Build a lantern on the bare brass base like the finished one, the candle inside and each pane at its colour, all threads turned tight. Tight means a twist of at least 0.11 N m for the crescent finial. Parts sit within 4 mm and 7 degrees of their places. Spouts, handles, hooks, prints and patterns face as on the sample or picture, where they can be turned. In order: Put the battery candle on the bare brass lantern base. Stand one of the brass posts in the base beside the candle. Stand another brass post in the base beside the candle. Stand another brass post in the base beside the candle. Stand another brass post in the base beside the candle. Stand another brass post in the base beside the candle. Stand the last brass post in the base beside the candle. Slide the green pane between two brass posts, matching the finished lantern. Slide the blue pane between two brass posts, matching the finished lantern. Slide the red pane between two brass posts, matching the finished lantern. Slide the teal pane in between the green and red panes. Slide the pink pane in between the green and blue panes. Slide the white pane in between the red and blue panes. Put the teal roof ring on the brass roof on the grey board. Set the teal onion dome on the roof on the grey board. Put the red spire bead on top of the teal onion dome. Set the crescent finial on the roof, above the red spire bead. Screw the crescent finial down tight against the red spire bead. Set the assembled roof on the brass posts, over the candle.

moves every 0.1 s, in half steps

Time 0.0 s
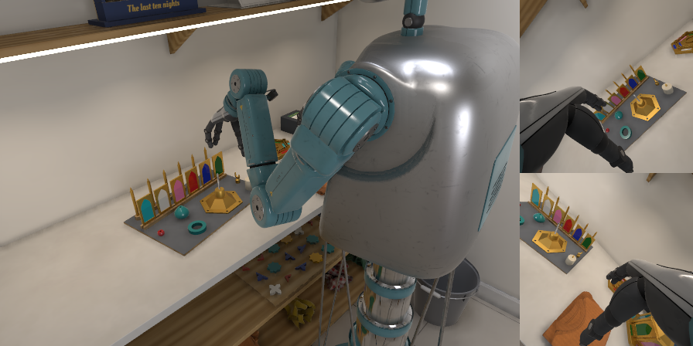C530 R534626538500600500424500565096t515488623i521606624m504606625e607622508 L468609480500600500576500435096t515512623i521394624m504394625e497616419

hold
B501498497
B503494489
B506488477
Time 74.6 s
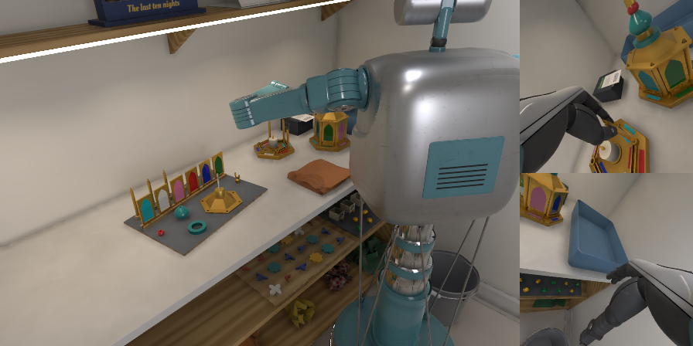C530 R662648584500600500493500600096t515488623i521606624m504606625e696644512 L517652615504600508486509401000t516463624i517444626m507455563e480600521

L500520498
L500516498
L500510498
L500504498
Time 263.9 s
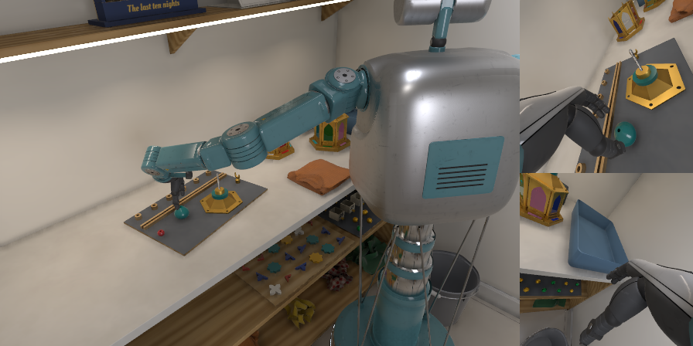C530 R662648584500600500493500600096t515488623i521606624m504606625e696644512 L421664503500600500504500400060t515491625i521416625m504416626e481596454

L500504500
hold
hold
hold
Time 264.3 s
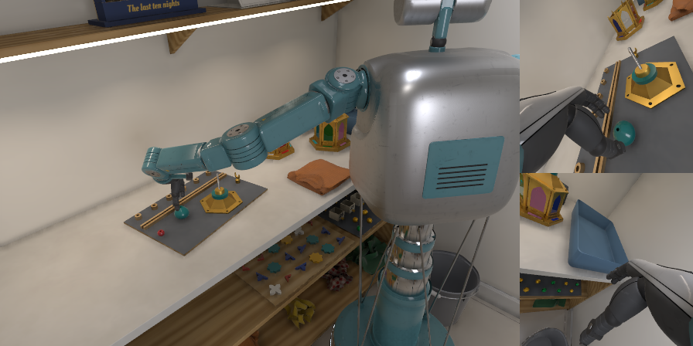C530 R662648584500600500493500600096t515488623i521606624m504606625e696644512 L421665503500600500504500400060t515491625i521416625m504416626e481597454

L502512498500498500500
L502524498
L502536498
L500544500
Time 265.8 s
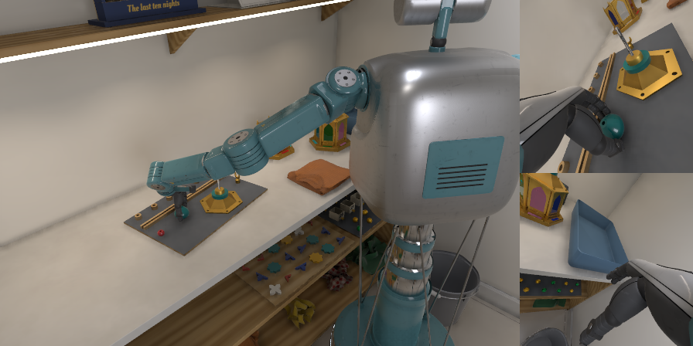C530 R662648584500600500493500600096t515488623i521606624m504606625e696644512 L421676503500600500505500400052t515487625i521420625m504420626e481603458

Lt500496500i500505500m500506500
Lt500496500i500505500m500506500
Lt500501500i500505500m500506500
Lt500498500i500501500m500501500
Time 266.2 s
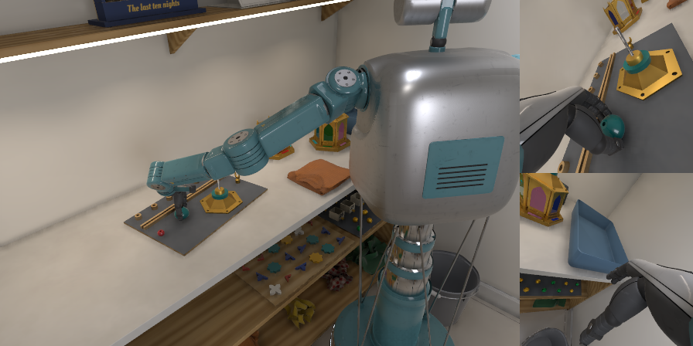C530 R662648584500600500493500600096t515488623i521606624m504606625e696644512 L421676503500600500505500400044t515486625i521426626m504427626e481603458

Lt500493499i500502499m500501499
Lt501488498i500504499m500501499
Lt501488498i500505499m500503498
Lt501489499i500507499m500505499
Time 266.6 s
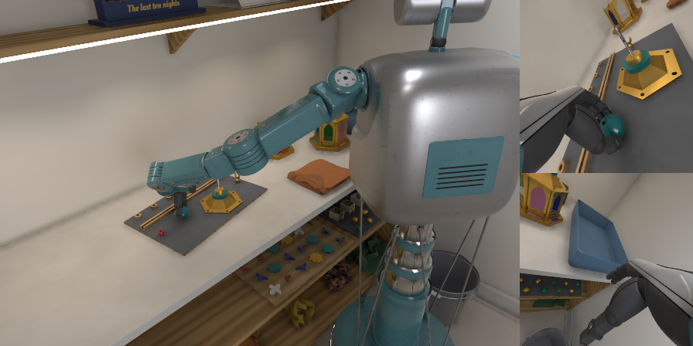C530 R662648584500600500493500600096t515488623i521606624m504606625e696644512 L421676503500600500505500400042t515483624i521425625m504426625e481603458

Li500508499m500506499
hold
hold
hold
L500488500
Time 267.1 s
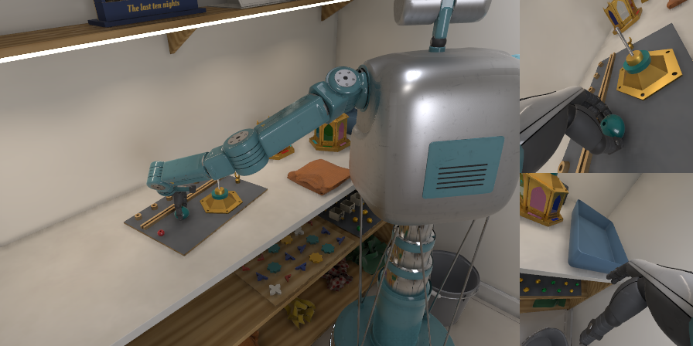C530 R662648584500600500493500600096t515488623i521606624m504606625e696644512 L421676503500600500505500400042t515484625i522427625m504427625e481603458

L500472500
L502448500500498500500t500488498i499506499m501503499
L508426503500496498500
L521412511500494498500
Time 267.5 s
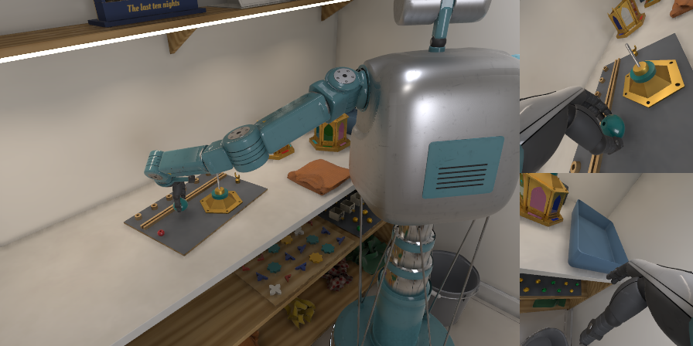C530 R662648584500600500493500600096t515488623i521606624m504606625e696644512 L422665503500600500506500400042t515483624i521426625m504427626e482597452

L534410521500492500500
L547416528500490500500
L558424534502490498500
L567434539502490498500
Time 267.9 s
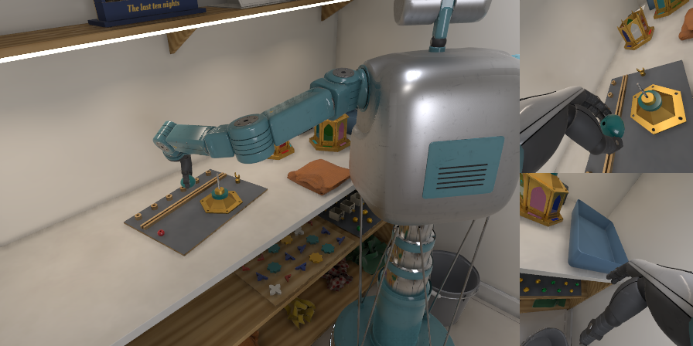C530 R662648584500600500493500600096t515488623i521606624m504606625e696644512 L431647508500600500513500401042t515483624i521426625m504427626e486586442

L573444544500492498500
L577458546500492498500
L573476544502492498500t502489499i500508499m500505499
L556506532502494498500
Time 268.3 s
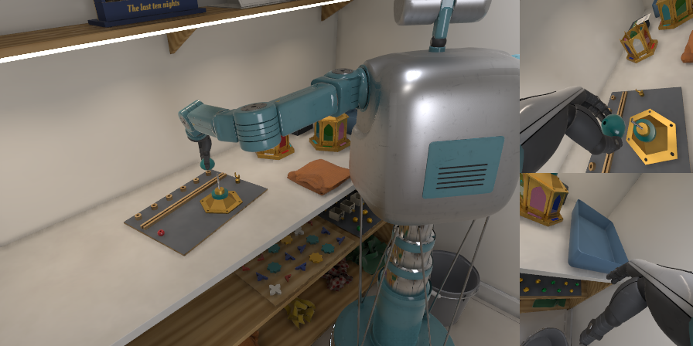C530 R662648584500600500493500600096t515488623i521606624m504606625e696644512 L445638517500600500519499402040t515482624i521426625m504427625e490577437

L536528519500494498500
L517534510
L506526503
L500514500
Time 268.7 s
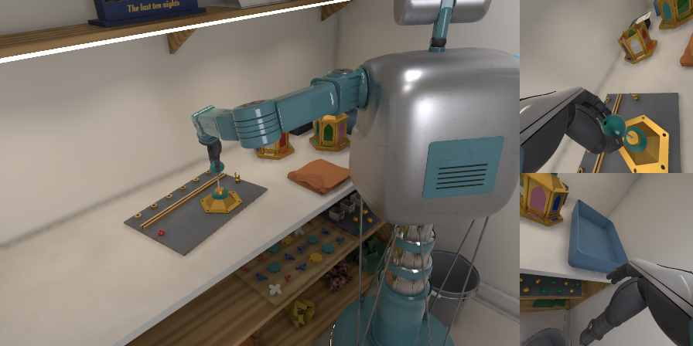C530 R662648584500600500493500600096t515488623i521606624m504606625e696644512 L452644521501600500522499402040t516482625i521427626m504429625e489576437

hold
hold
hold
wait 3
L498502500502500498500
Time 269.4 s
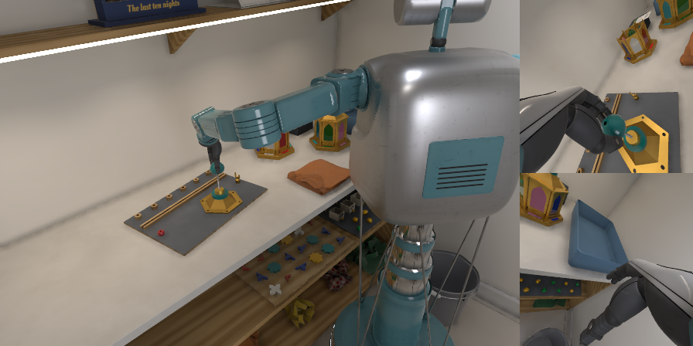C530 R662648584500600500493500600096t515488623i521606624m504606625e696644512 L452644521501600500522500402040t516482625i521427626m504429625e489576438

L498504502504500497500
L496506501505500495500
L498508502505500495500
L498508502
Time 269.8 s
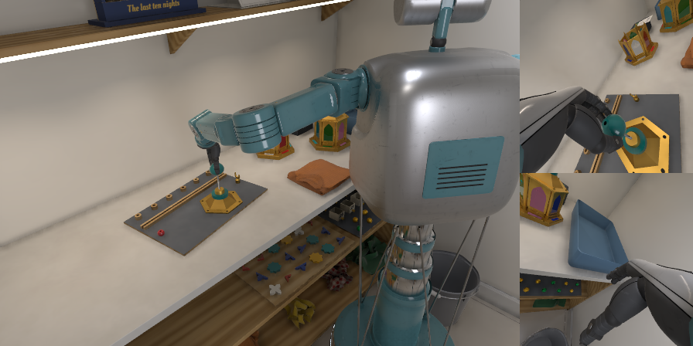C530 R662648584500600500493500600096t515488623i521606624m504606625e696644512 L451646521505600503522502402040t516482625i521427626m504429625e489579438

L500508500
L500508498
L500512498
hold
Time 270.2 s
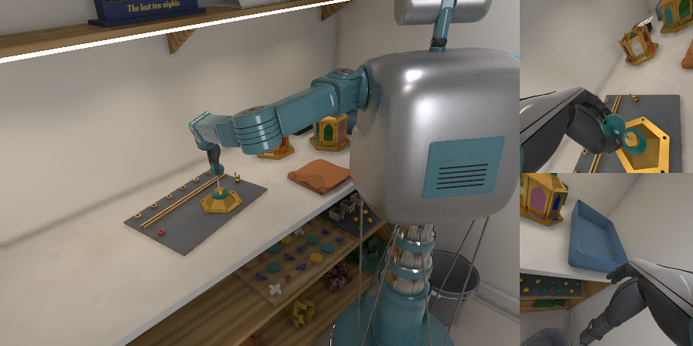C530 R662648584500600500493500600096t515488623i521606624m504606625e696644512 L451646521505600504522503403040t516482625i522427626m504429625e489580438

hold
hold
L500504500
L500498498
L500494500t500489498m500502500
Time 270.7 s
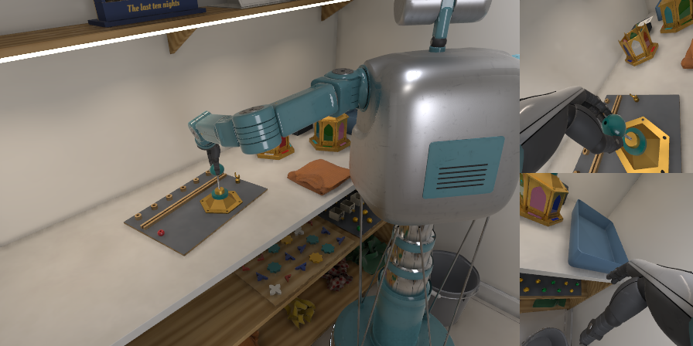C530 R662648584500600500493500600096t515488623i521606624m504606625e696644512 L451646521505600504522503402040t516482625i522427626m504429625e489579438

L500490500
hold
L500496500
hold
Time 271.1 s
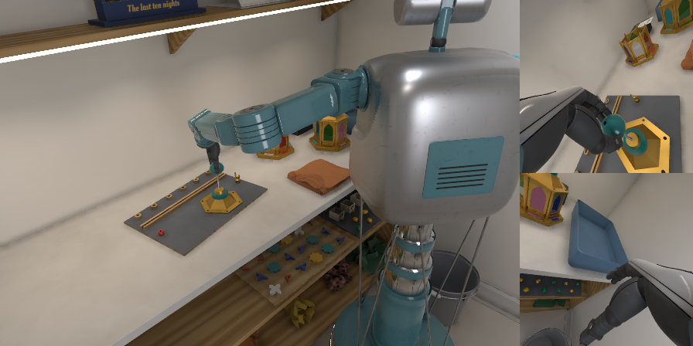C530 R662648584500600500493500600096t515488623i521606624m504606625e696644512 L451645521505600504522502402040t515482624i522427626m504428626e489579438

hold
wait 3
L500504498500500498500
L502510498
L502510498
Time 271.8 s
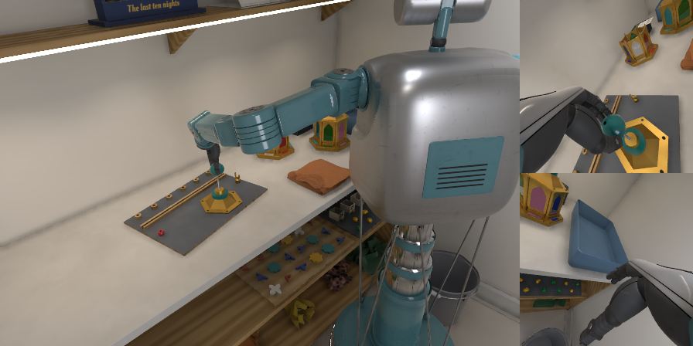C530 R662648584500600500493500600096t515488623i521606624m504606625e696644512 L451646521506600504522502402040t515482624i522427626m504428626e489579438

L500510500
L500510500
L500510500
hold
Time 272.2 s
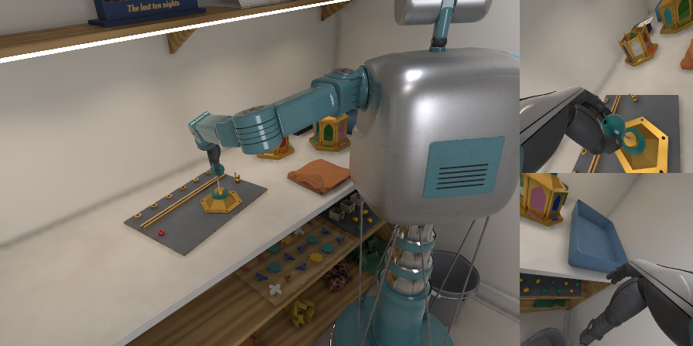C530 R662648584500600500493500600096t515488623i521606624m504606625e696644512 L452646521506600504522503402040t515482624i522427626m504428625e489579438

L498510500
hold
hold
L500504498
L500498498
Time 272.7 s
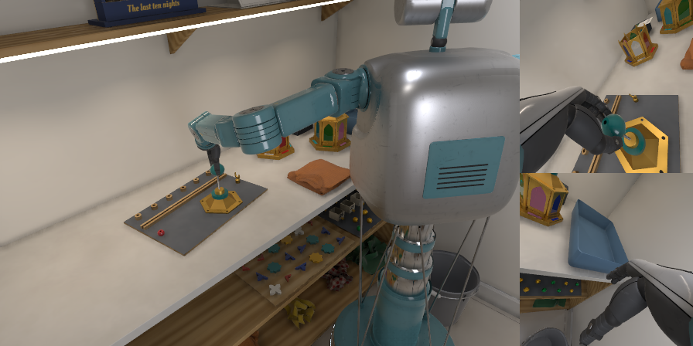C530 R662648584500600500493500600096t515488623i521606624m504606625e696644512 L452646521506600504522503402040t515482624i522427626m504428626e489579438

L498494500
L500490500
L500492500
L500496500
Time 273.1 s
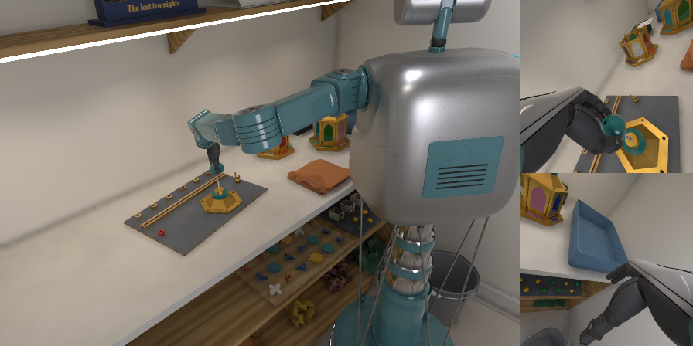C530 R662648584500600500493500600096t515488623i521606624m504606625e696644512 L452645521506600504522502402040t515482624i522427626m504428626e489579437

hold
hold
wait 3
L500502500498500502500
L500504500497500506500
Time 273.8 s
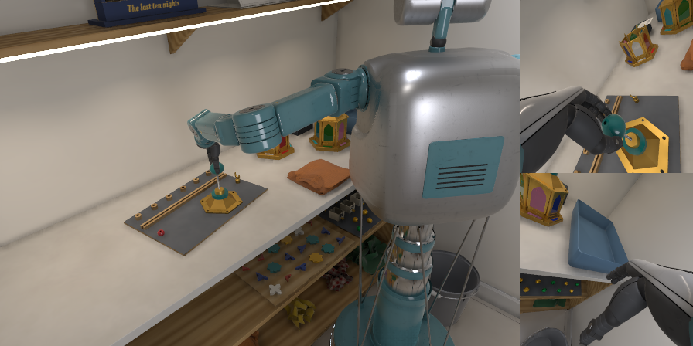C530 R662648584500600500493500600096t515488623i521606624m504606625e696644512 L451645521505600503522502402040t515482624i522427626m504428626e489578438

L500504500499500506500
L500504498499500506500
L500506498
L500508500
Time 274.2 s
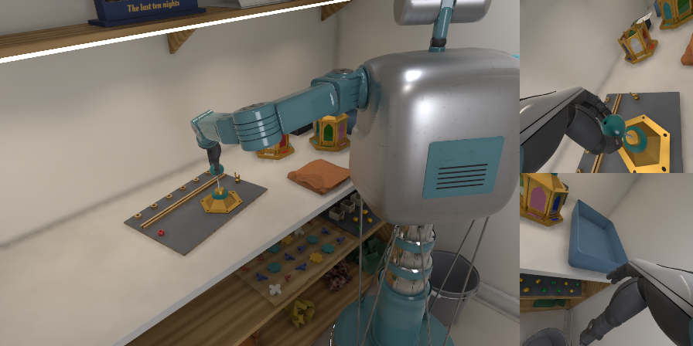C530 R662648584500600500493500600096t515488623i521606624m504606625e696644512 L451646521501600502522502402040t515482624i522427626m504428626e490577437

L500510502
L500508500
hold
hold
L500500500
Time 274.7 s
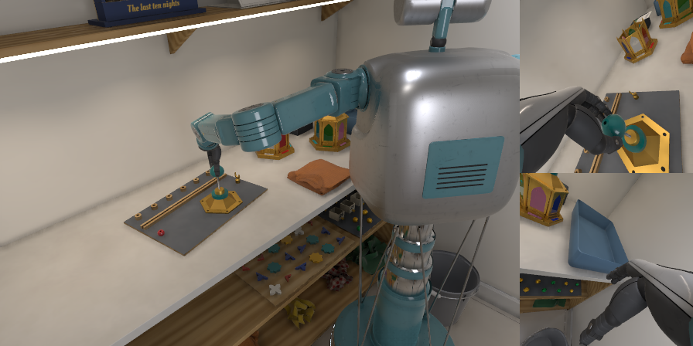C530 R662648584500600500493500600096t515488623i521606624m504606625e696644512 L451647521501600502522502402040t515482624i522427626m504428626e489578438

hold
hold
L500510500
L500520500
L500528500
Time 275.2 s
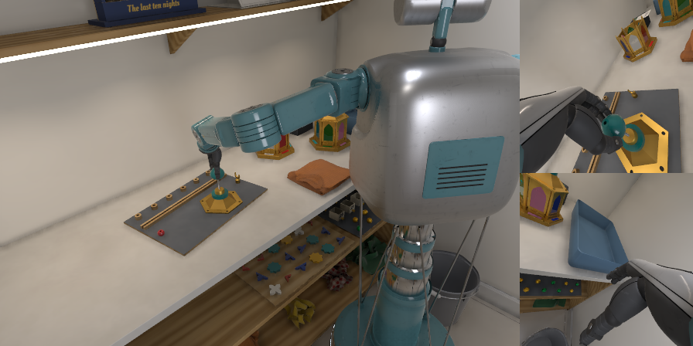C530 R662648584500600500493500600096t515488623i521606624m504606625e696644512 L451650521501600502522502402040t515482624i522427626m504428626e489579438

L500534500
L500538500
L500536500
L500530500
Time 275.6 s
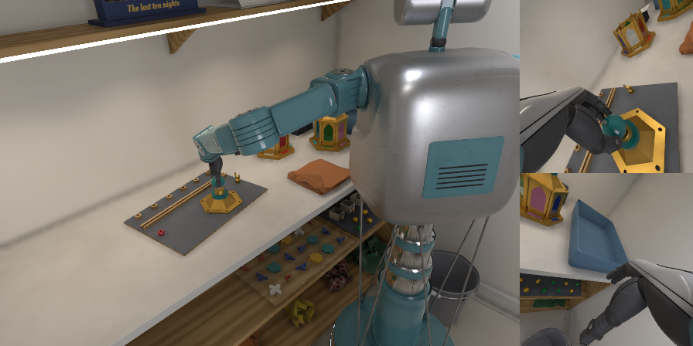C530 R662648584500600500493500600096t515488623i521606624m504606625e696644512 L451657521501600502522502402040t515482624i522427626m504428626e488581440

L500524500
L500518500t502489499i499508498m500504499
L500512500
L500506500
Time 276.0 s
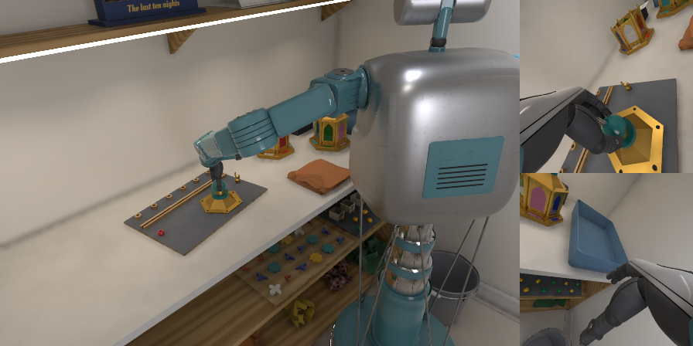C530 R662648584500600500493500600096t515488623i521606624m504606625e696644512 L451662521501600502522502402040t516483625i521427625m504429625e487583441

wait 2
Lt500494499i499504499m500501499
Lt499500500i500501500m500501500
Lt500501500i500499500m500499500
Lt500502500i500498500m500498500
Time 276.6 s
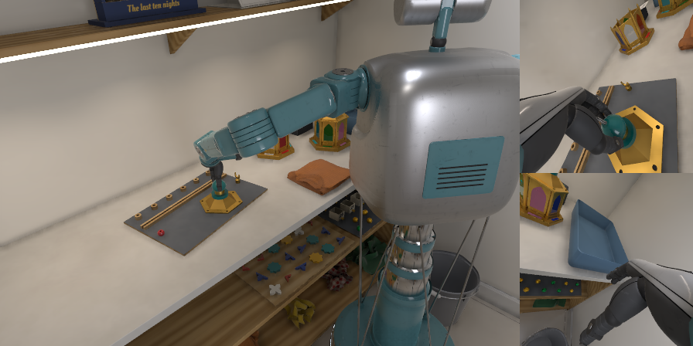C530 R662648584500600500493500600096t515488623i521606624m504606625e696644512 L451662521501600502522502402042t516484625i521426625m504428625e487583441

Lt500502500i500498500m500497500
Lt500503500i500497500m500497500
Lt500506500i500494500m500491500
Lt500504500
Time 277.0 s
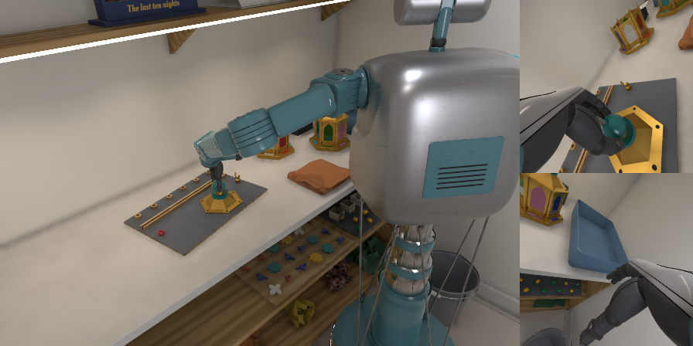C530 R662648584500600500493500600096t515488623i521606624m504606625e696644512 L451662521501600502522502402049t516487625i521423625m504424625e487583441

Lt500501500
Li500498500
hold
hold
L500492500t499500500
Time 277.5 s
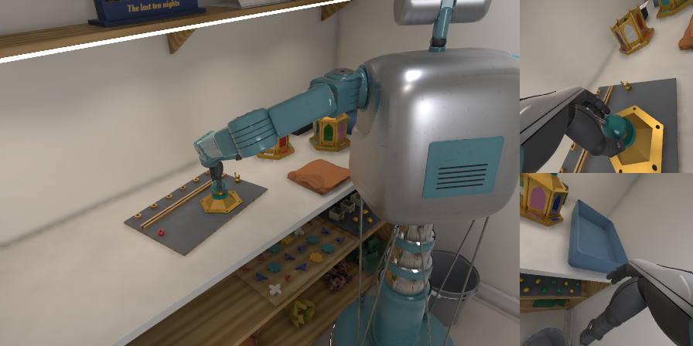C530 R662648584500600500493500600096t515488623i521606624m504606625e696644512 L451662521501600502522502402055t516488625i521419625m504418625e487583441

L500480500
L500462500
L500446500
L500442500
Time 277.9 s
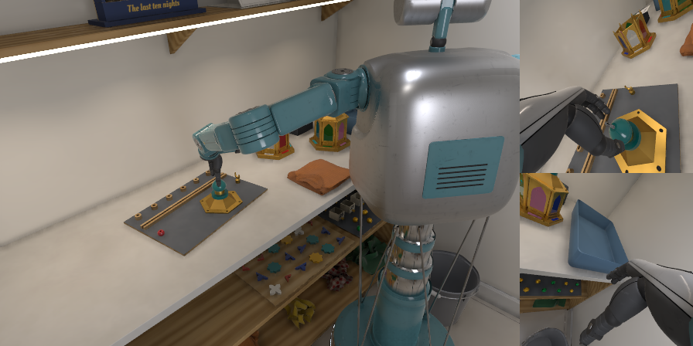C530 R662648584500600500493500600096t515488623i521606624m504606625e696644512 L451654521501600502522502402055t515488625i521419625m504418625e488579439

L500450500
L500464500
L500478500
L500490500
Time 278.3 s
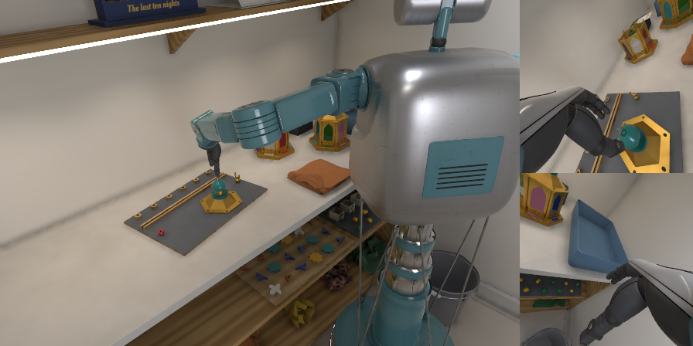C530 R662648584500600500493500600096t515488623i521606624m504606625e696644512 L451646521501600502522502402055t515488625i521419625m504418625e489576438

hold
L500500500
hold
L498498500t500497500i500503500m501503500
L495488495498496500500t500492500i500508500m501509500e505502495
L486480486498490500500t500488500i500512500m500512500e509498489
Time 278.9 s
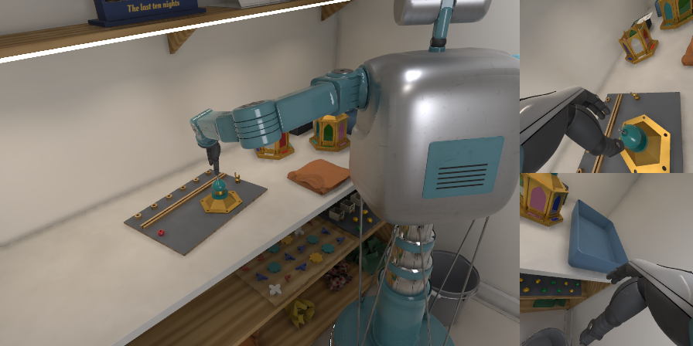C530 R662648584500600500493500600096t515488623i521606624m504606625e696644512 L451645521501600502522502402053t515487625i521420625m504419625e490576437

L464482465500484500500t500498500i500501500m500501500e512494487
L441488446500476500500t500494499i500503499m500501499e514496486
L426500432498470500500t500498500i500503500m500503500
L421512427498470500500t500496500i500504500m500505500
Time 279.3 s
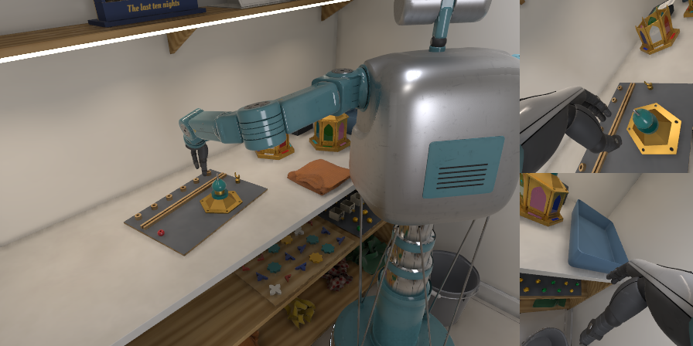C530 R662648584500600500493500600096t515488623i521606624m504606625e696644512 L442642512501600502536501407039t515480624i521426625m504425625e492576435

L421524425498470502500t500497500i500503500m500504500
L421532427500468502500t500496500m500501500
L423538429498468502500t500499500i500501500m500501500
L426544432498468502500t500498500i500501500m500501500
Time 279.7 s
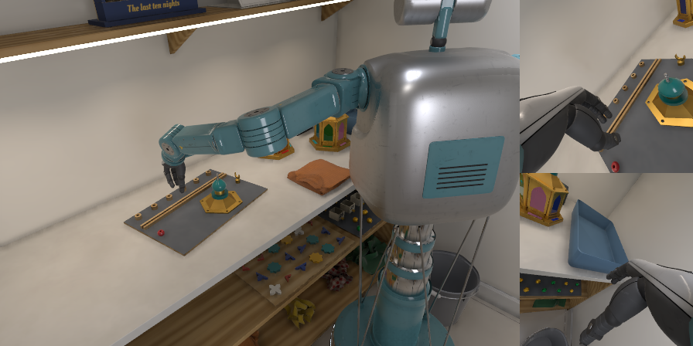C530 R662648584500600500493500600096t515488623i521606624m504606625e696644512 L422648494501600501559500419030t515475624i521430625m504430625e492580435

L432556437498468502500t500501500
L437566441498470502500
L453570458498472502500
L471570474498476502500
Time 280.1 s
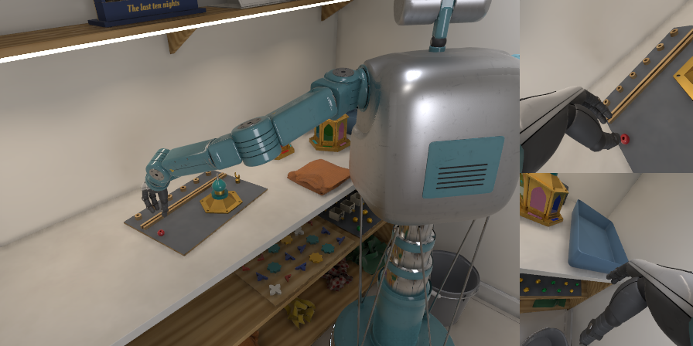C530 R662648584500600500493500600096t515488623i521606624m504606625e696644512 L410660482501600500574499433030t515476624i521431625m504431625e488588440

L487554490
L496534499500496500500
L500516500
hold
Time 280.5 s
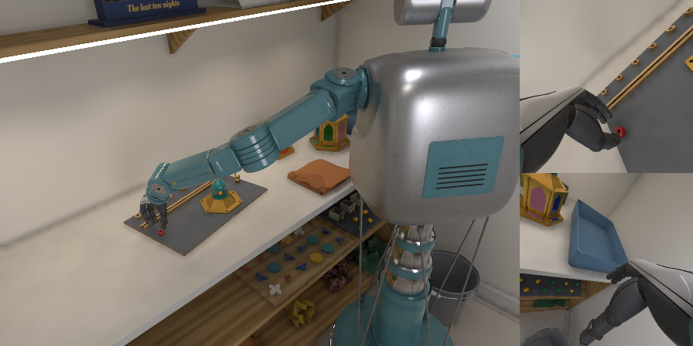C530 R662648584500600500493500600096t515488623i521606624m504606625e696644512 L408670480501600500579499439030t515476624i521431625m504431625e487593443

hold
hold
hold
L502508500500500502500
L504518499
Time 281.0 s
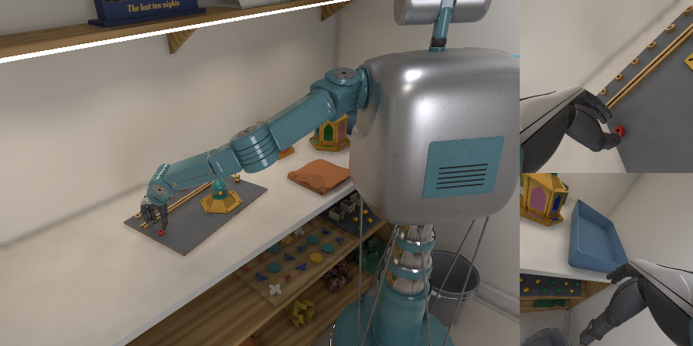C530 R662648584500600500493500600096t515488623i521606624m504606625e696644512 L408671480500600500579500439030t515476624i521431625m504431625e487593443

L502528498
L500532500
L500528500
L502518500
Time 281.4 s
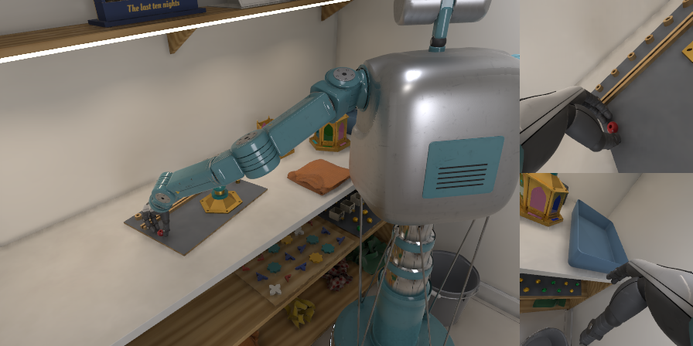C530 R662648584500600500493500600096t515488623i521606624m504606625e696644512 L408677480500600500579500439030t515476624i521431625m504431625e487598444

L502508500
hold
hold
Lt500497500i500501500m500503500
Lt500495500i500504500m500505500
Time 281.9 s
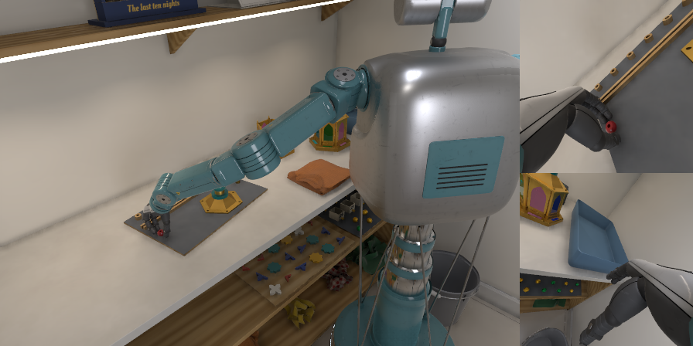C530 R662648584500600500493500600096t515488623i521606624m504606625e696644512 L409678480500600500579500439029t515475624i521431625m504432625e487598445

hold
Lt500495500i500504500m500505500
Lt500495500i500504500m500505500
Lt500495500m500505500
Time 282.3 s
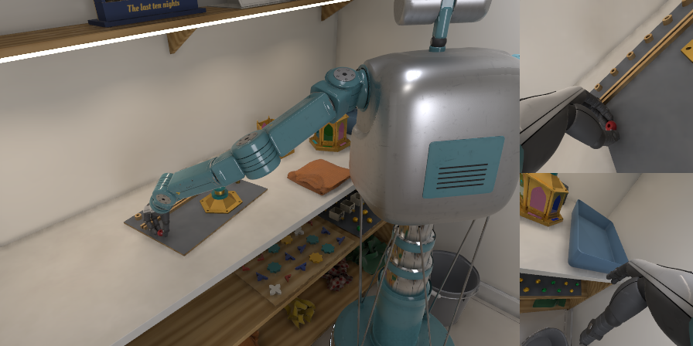C530 R662648584500600500493500600096t515488623i521606624m504606625e696644512 L409678480500600500579500439018t515471625i521436625m504438625e487598445

Lt500495500i500504500m500505500
Lt500499500i500504501m500503500
Li500504500m500500499
Lt500494498i500501499m500501499
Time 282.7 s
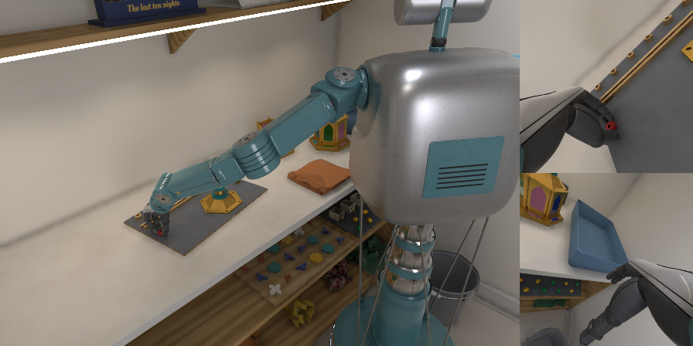C530 R662648584500600500493500600096t515488623i521606624m504606625e696644512 L408678480500600500579500439016t515471625i521439626m504440626e487598445

Lt501490497i500502498m500502499
hold
Lm500503499
Lt500493499i500504499m500504499
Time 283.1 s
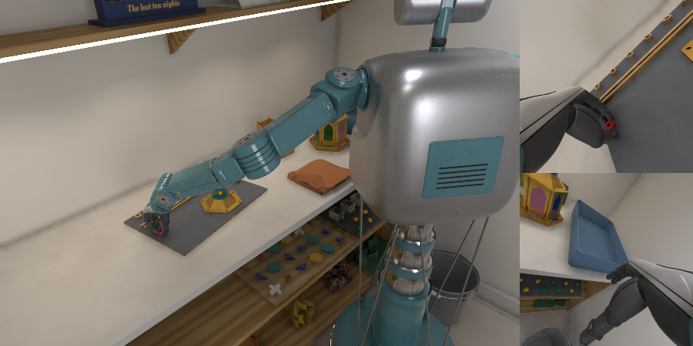C530 R662648584500600500493500600096t515488623i521606624m504606625e696644512 L409678480500600500579500439014t515468624i521438625m504439625e487598445

hold
hold
hold
L500490500
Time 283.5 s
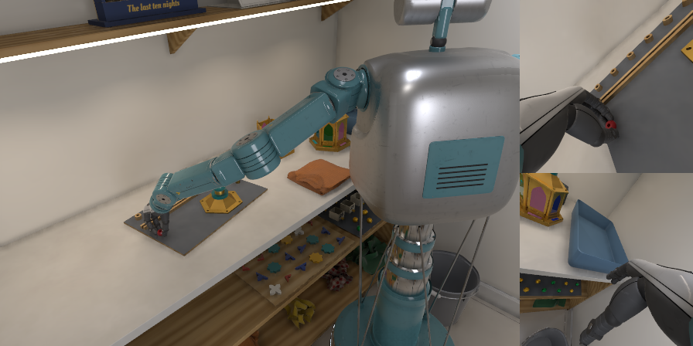C530 R662648584500600500493500600096t515488623i521606624m504606625e696644512 L408678480500600500579500439014t515468625i522438625m504440626e487598445

L500474500
L502452500500506500500
L506438503500516500500
L513432512500526500500
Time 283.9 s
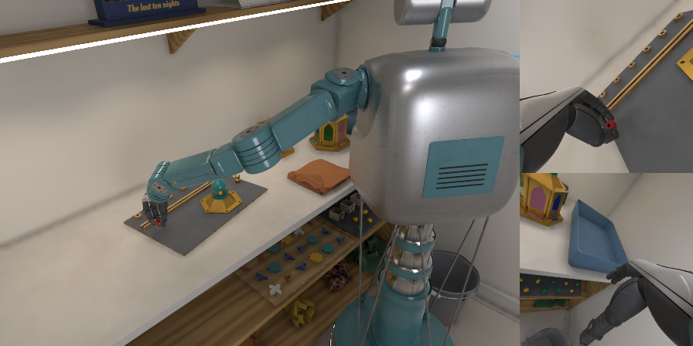C530 R662648584500600500493500600096t515488623i521606624m504606625e696644512 L409668480500600500576500435014t515468625i522438625m504440626e488593442

L521434521500532500500
L532442530500534500500
L540448535500536500500
L543454538500536500500
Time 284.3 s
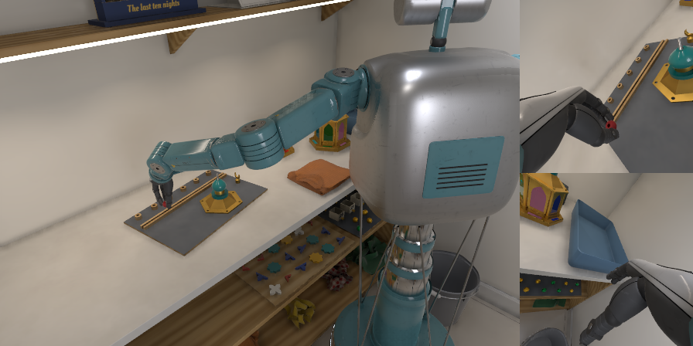C530 R662648584500600500493500600096t515488623i521606624m504606625e696644512 L417654487499600499555500416014t515468625i522438625m504440626e490588438

L545458540500536500500
L547462542502536500500
L549466545502536498500
L551470545500536498500
